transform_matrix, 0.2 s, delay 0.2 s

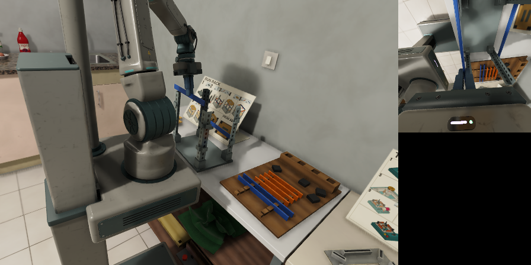R 328 236 316, 0 -35 -94, 100 -1 0, 4. Base. Camera -148 -513 604, 52 71 -47, 83 -54 11
matrix: 0.006 1.000 -0.001 0.328 0.937 -0.006 -0.351 0.236 -0.351 0.002 -0.937 0.316; gripper: 0.004
base: 0.000 0.000 0.000

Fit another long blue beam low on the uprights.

matrix: 0.006 1.000 -0.005 0.293 0.937 -0.007 -0.350 0.232 -0.350 -0.003 -0.937 0.235; gripper: 0.000
